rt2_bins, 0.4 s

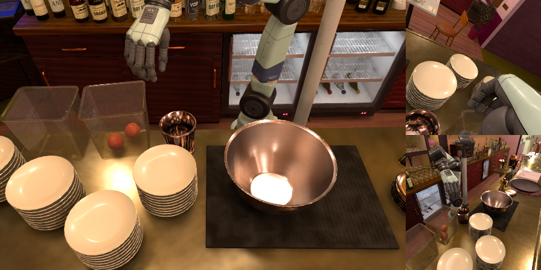R 347 283 257, 3 14 -99, 44 89 14, 34, tips 15 22 125, 21 71 125, 4 71 125, -12 72 122, -27 74 109. Camera 265 883 675, -2 -68 -73, -100 6 -2

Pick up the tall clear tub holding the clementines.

0 163 110 116 133 123 186 165 128 128 128 128 128 128 128 128 128 128 128 128 128 128 128
